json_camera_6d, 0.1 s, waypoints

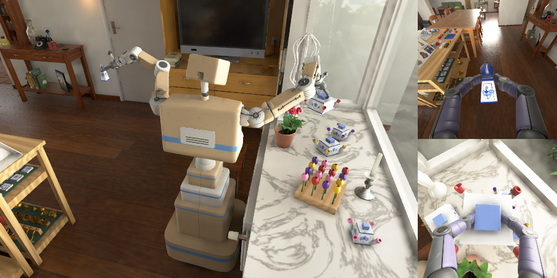R 718 -275 1770, 49 49 72, 57 45 -69, 40, tips 0 -28 145, 0 28 146. L -727 -478 1930, -86 24 46, 27 -55 79, 16, tips 0 17 145, 0 -15 146. Base. Camera 1110, -2 -83 -56
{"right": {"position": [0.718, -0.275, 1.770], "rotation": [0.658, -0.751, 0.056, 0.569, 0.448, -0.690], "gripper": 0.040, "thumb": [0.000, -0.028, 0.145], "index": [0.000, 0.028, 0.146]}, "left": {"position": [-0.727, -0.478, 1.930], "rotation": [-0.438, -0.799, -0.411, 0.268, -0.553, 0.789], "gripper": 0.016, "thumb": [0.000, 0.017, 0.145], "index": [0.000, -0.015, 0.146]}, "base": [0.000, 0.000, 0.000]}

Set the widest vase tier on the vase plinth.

{"right": {"position": [0.718, -0.275, 1.768], "rotation": [0.659, -0.751, 0.054, 0.568, 0.449, -0.689], "gripper": 0.025, "thumb": [0.000, -0.005, 0.138], "index": [0.000, -0.005, 0.132]}, "left": {"position": [-0.727, -0.479, 1.929], "rotation": [-0.441, -0.798, -0.410, 0.264, -0.552, 0.791], "gripper": 0.001, "thumb": [0.000, -0.004, 0.136], "index": [0.000, 0.017, 0.128]}, "base": [0.004, -0.002, 0.015]}
